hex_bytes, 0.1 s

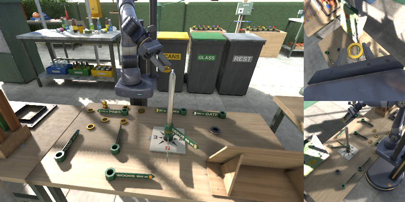R 56 253 676, 64 64 -43, -54 -2 -84, 49. Base. Camera 729, 0 54 84, 100 0 0

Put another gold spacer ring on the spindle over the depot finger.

81D75781E81B7FB805AA0800800800
